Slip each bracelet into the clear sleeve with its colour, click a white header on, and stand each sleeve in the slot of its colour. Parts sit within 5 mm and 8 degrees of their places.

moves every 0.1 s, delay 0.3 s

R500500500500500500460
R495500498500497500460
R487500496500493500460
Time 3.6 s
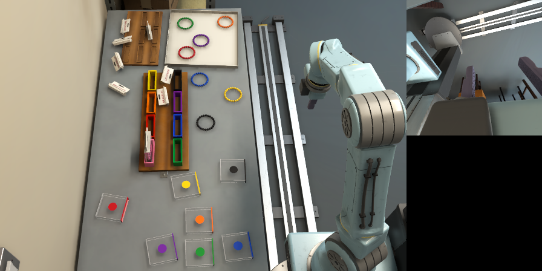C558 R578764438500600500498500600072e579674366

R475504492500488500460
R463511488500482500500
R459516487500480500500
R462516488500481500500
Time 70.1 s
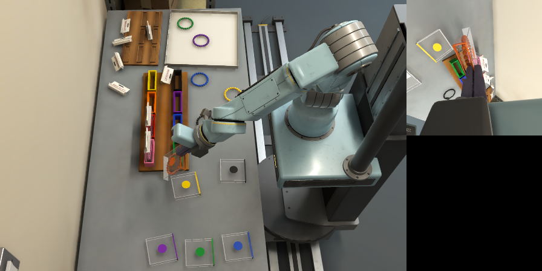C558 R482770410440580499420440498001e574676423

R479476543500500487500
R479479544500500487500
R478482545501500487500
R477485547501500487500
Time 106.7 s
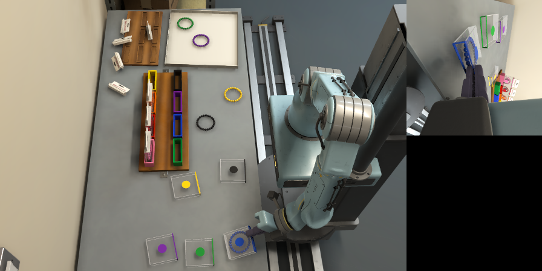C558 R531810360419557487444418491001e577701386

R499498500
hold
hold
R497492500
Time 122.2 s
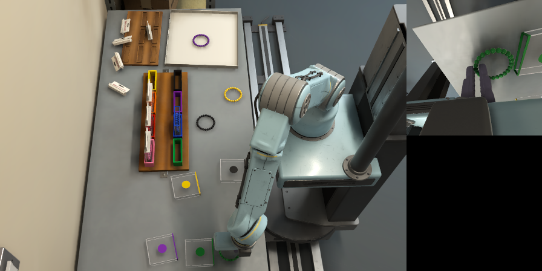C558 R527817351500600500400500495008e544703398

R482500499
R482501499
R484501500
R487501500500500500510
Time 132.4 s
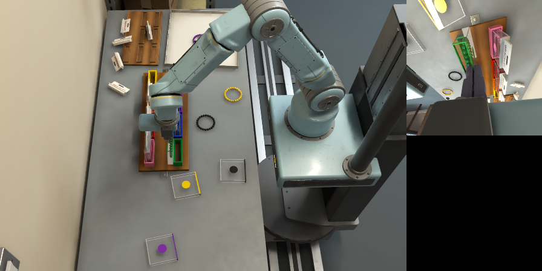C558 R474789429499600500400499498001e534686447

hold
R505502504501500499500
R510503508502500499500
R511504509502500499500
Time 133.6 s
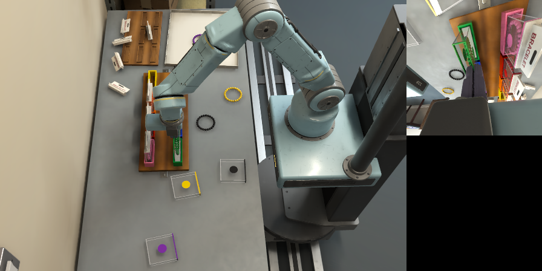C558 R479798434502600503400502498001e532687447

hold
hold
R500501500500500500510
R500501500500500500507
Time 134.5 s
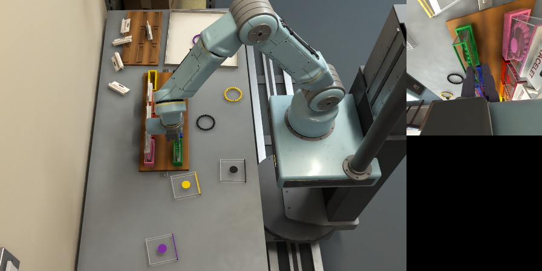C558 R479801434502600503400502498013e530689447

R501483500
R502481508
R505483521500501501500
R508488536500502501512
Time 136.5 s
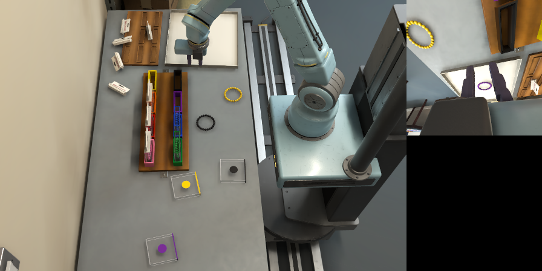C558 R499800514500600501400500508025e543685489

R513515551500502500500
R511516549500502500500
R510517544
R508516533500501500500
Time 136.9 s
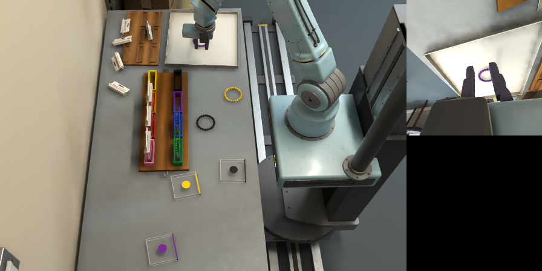C558 R505805536500600500401500511025e543691504

R505515521
R502510511
Re496503501
R500501500
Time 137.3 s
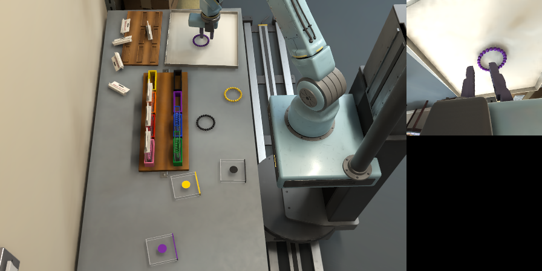C558 R509812553500600500401500513025e544698515

hold
hold
R498506501500502500500
R497513501500503500500
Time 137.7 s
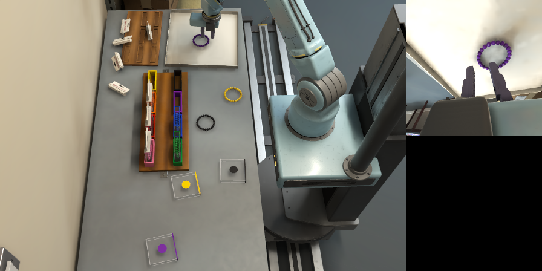C558 R509814554500600500401500513025e542699516

R498516501
R499513500
hold
R500502499
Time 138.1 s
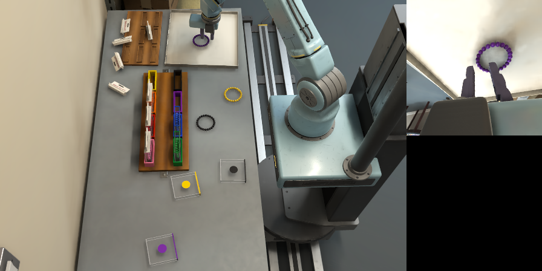C558 R509818555500600500401500516025e540702517

hold
R500500500500500500475
hold
hold
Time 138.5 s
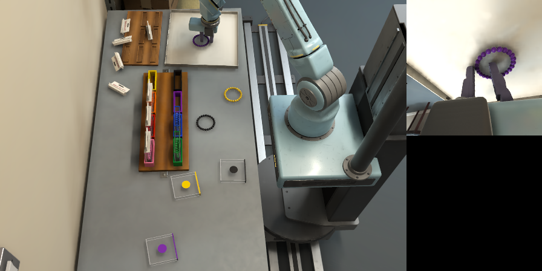C558 R509820555500600500401500516025e540703518

hold
hold
hold
hold
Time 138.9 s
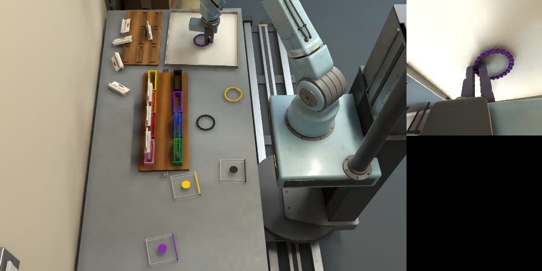C558 R509820555500600500401500516008e540703518

hold
R500490498
R499479494
R499472480500499500500
R498472464500498500500
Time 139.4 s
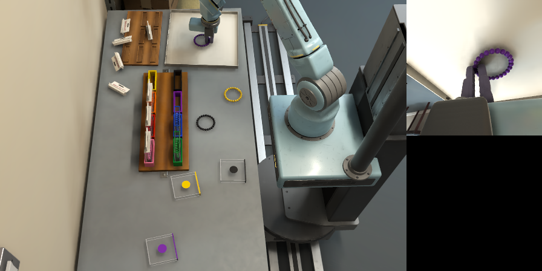C558 R509820555500600500401500516007e540702517

R498476453500498500500
R498481449499497500500
R498485447499497500500
R498487447500497500500
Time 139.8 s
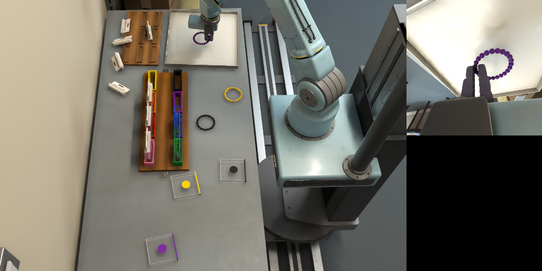C558 R508808544500600501401500514007e544692506

R498489446500497500500
R498490446
R499491446499498500500e504488466
R499492445500497500500
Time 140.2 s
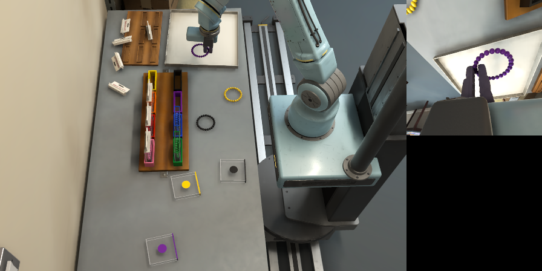C558 R507802520500600500400500509007e546684491

R498493445500497500500
R498494445500497500500
R498495445499497500500
R498495445499497500500
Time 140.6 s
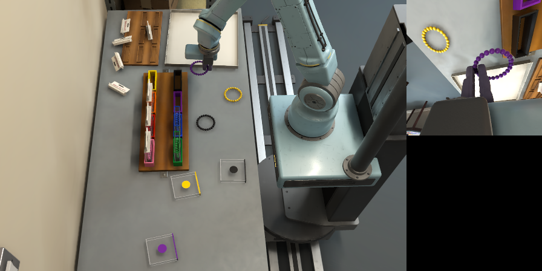C558 R506798496499600501400499506007e548679477

R498496445500497499500
R498497445500497499500
R497497444500497500500
R498497446499497501500
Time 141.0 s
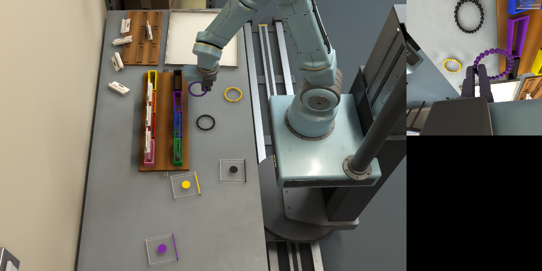C558 R505796473499600500400499501007e550677465

R498498445499497500500
R498499445500497500500
R498500444500497500500
R498501444499497500500
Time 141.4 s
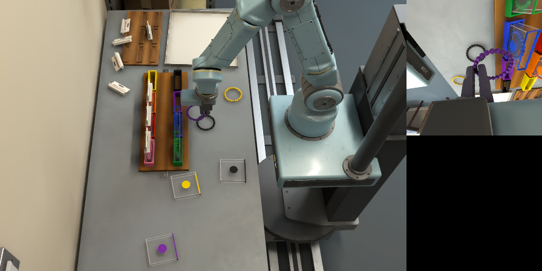C558 R503795449499600500400499496007e549677455

R498502445500497500500
R498503445500497500500
R498504445500497500500
R498505445499497500500e493512469
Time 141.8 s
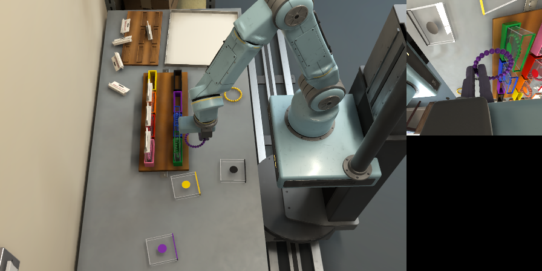C558 R502795424500600500400500492007e546679444

R498506445499497500500
R498507446500497500500
R498510446500497500500
R498512446500497500500
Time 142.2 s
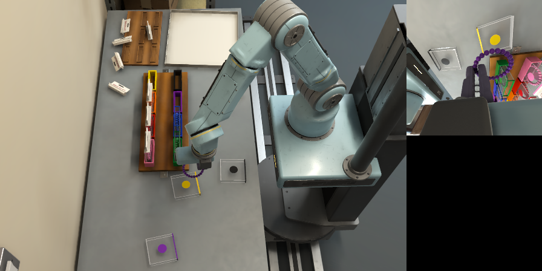C558 R501797400500600500401500487007e543684431

R498516448500497500500
R498520450499497501500
R499526457499498501500
R499529467500498500500
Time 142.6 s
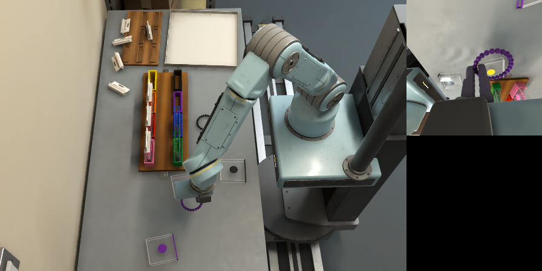C558 R500801377500600500401500483007e538694417

R498525481
R499519491
R500510497
hold
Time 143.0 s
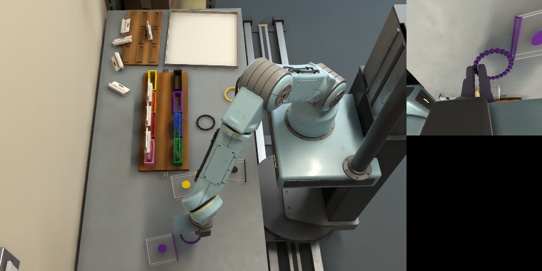C558 R499813360500600501402500479007e534705405

hold
hold
R499505501500499500500
R498509500
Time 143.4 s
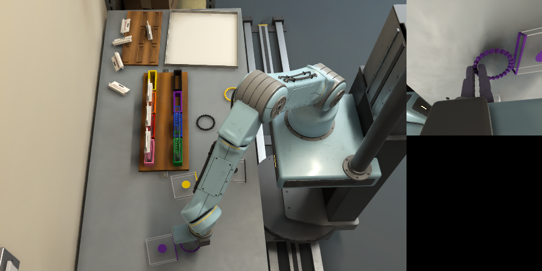C558 R499816358500600500402500479007e533707404

R496510499499499500500
R493508499
R488505498
R484502496
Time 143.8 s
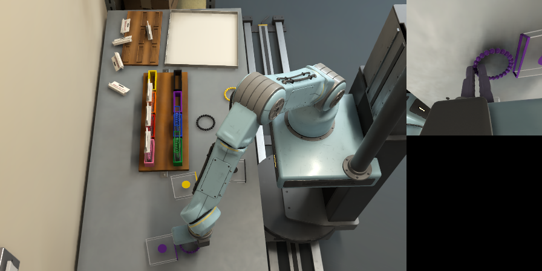C558 R498819358500600500402500478007e532709403

R482500496
R483500496
R485501497
R488501498500500501510
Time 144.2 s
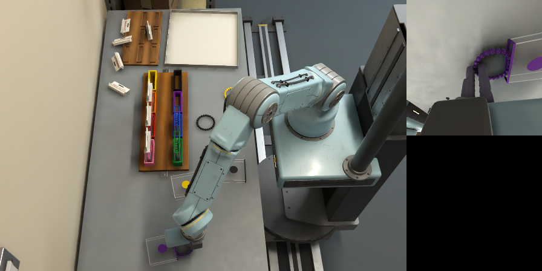C558 R492820357500600499402500478007e528712403

R493500499500500501506
hold
hold
hold
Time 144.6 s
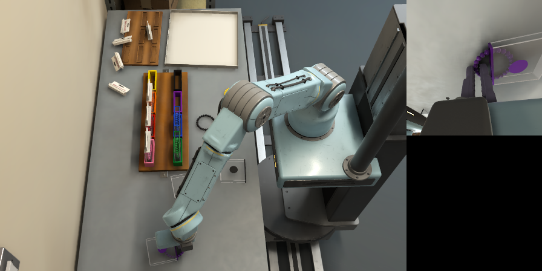C558 R486821356499600499402499478013e526715403

hold
R501499499499500505500
R501499500498500512500
R502497500496501519500
R502496500495501522500
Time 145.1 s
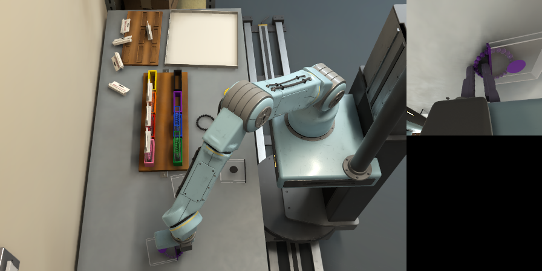C558 R486821356496600499402496478013e527714402

R503495500496501518500
R502496500497501512533
R500498501499500507500
R500500500
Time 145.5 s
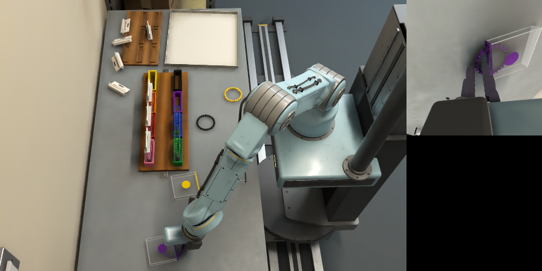C558 R487819356469595493407469480013e542708395

hold
hold
hold
hold
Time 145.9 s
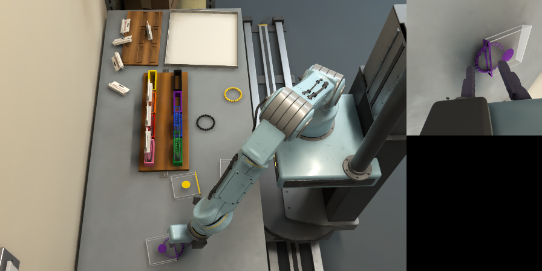C558 R487819356463593493409463481046e547708392

R499504500
R496507499
R490506498
R486502497
R483501497
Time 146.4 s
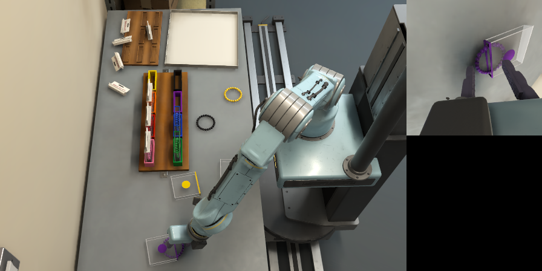C558 R487820356463593493409463481046e546709391

R484501496500500501500
R490501496498501508500
R497500496496500515500
R502500495496500519500
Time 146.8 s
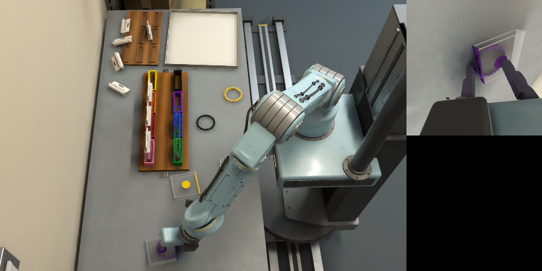C558 R480821355463593493409462481046e541712392

R502500495496500520500
R503499494495500520472
R503499494495500521500
R502498495496499520500
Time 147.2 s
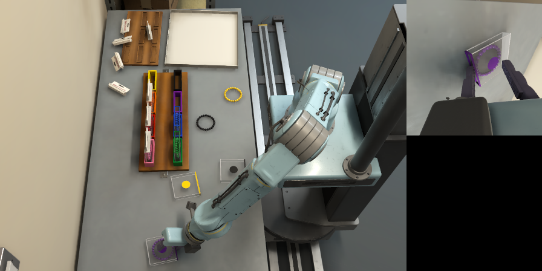C558 R480820353441580488422440484046e562718376

R502498495497499515500
R500498498498500509500e522526490
hold
R500500500
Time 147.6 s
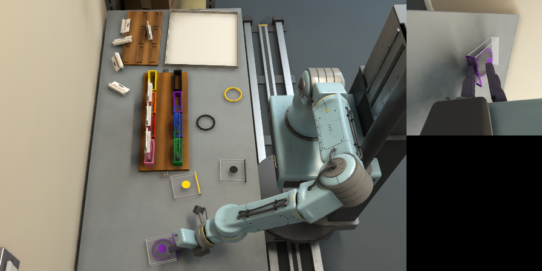C558 R480820351422561484441420487018e585739363

hold
hold
R498500500499500500500
R496500500499501501500
R495501499
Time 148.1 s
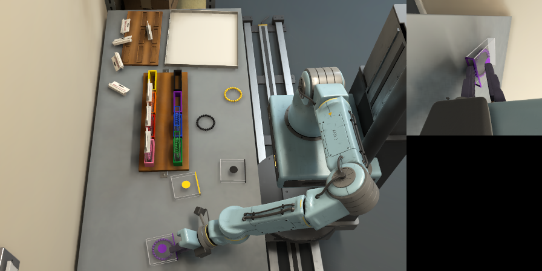C558 R480819351420558484443418488018e587741362

R497501499
R498501500
hold
R500501500500500500482
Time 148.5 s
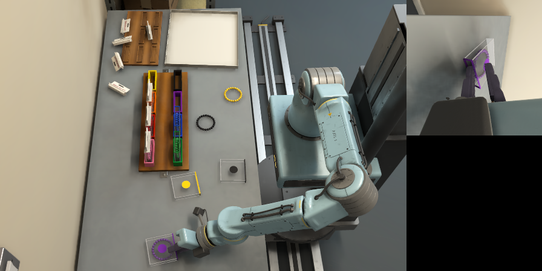C558 R479820351419557484444418489018e587742362

hold
hold
hold
hold
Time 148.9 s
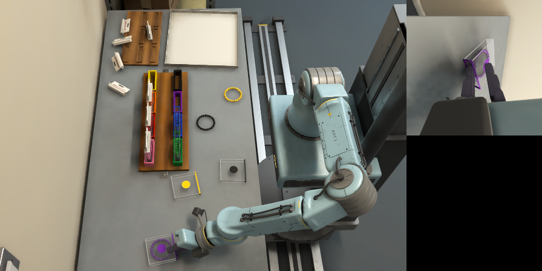C558 R479820351419557484444418489013e587742362

R500502500500500499500
hold
hold
R498497499
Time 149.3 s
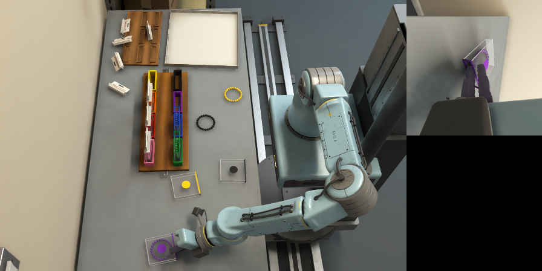C558 R478819351419556484445417489006e587743361

R495492499
R494490499
R493490499
R492489499
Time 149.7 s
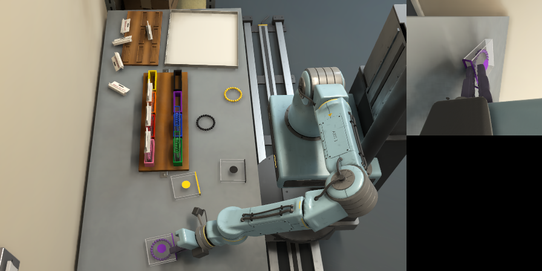C558 R478818351419556484445417489005e586741362

R492490499
R493491499
R493491499
R493492499
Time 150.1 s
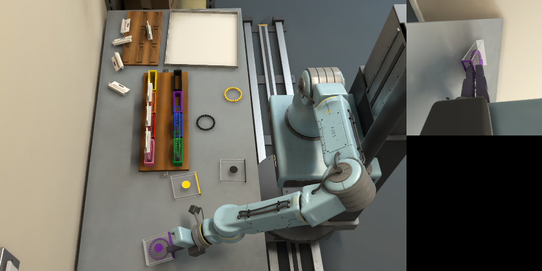C558 R475813350419557484444418489002e583736364

R495493500
R497496500
hold
hold
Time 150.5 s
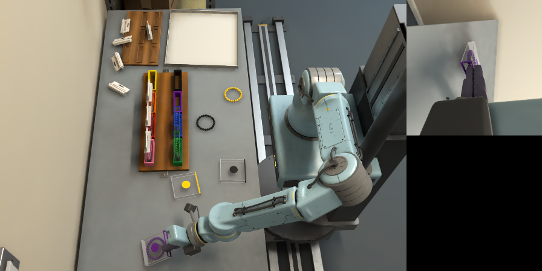C558 R472809350419557484444418489001e581733365

hold
R499492500
R497484501500500499500
R497479507500501493500
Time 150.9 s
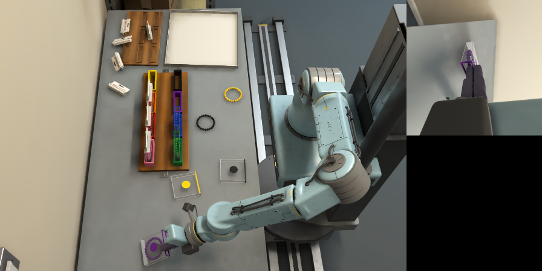C558 R472809350420557484444418489001e580732366

R499479515501502486500
R501480520502502482500
R502483520502503480500
R502484520502503479500
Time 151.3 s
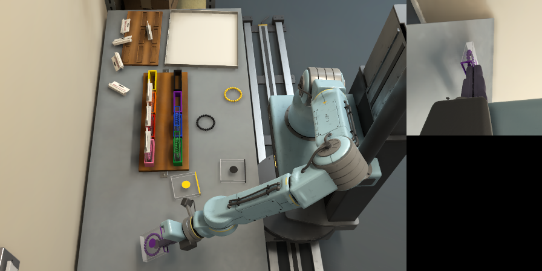C558 R471801353426565485436424490001e573717374

R502483522502503478500e456467556
R503483524502503477500e465478548
R504486520502503479500
R503489515502502484500
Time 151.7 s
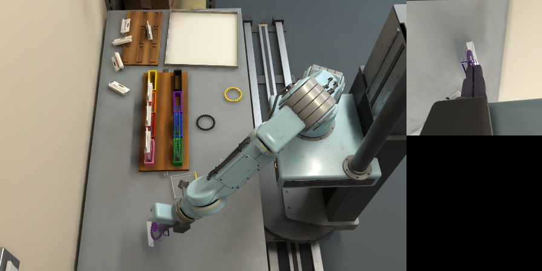C558 R472793362448585490416447491001e553697399

R502494509501501489500
hold
R500500501
hold
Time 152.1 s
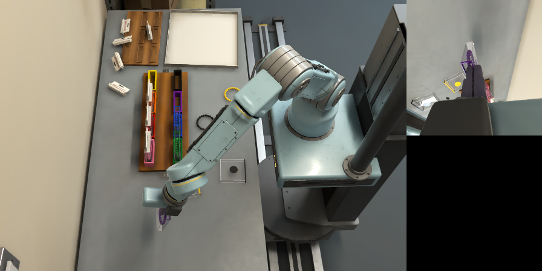C558 R474788369470595493405469493001e544693411

hold
B500498500
B500492500
B500482500
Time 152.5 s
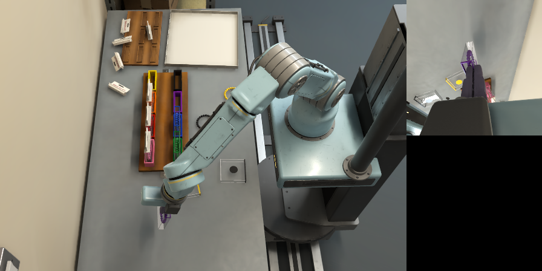C558 R474788369471595493405470494001e544693411

B500472500
B500463500
B500456500
B500449500
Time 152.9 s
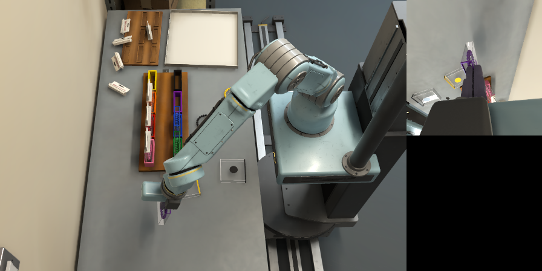C558 R473788376471595494405470493001e544693418

B500444500
B500439500
B500436500
B500433500
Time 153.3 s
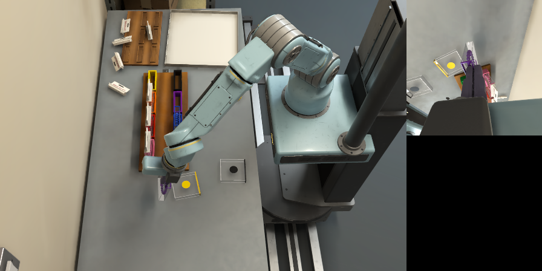C558 R473788397471595493405470493001e543693440

B500433500
B500434500
B500436500
B500440499
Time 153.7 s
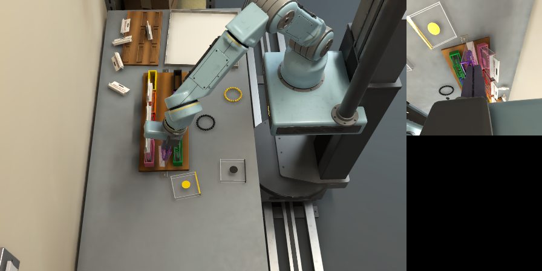C558 R472788426471595493405470494001e542693468

B500446499
B500452500
B500458500
B500466500
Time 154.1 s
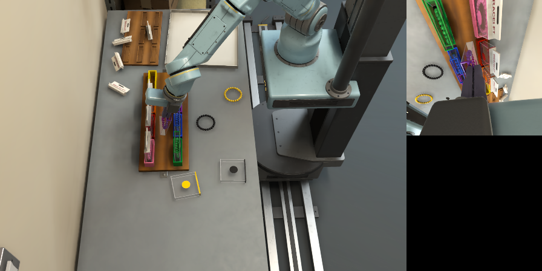C558 R471788453471595493405470494001e542693495

B500474500
B500484500
B500493500
hold
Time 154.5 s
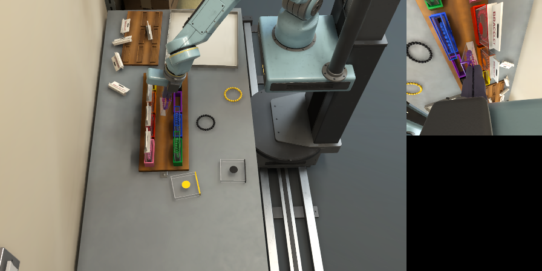C558 R471788468471595493405470494001e541693510

hold
hold
hold
R501497504501501495500
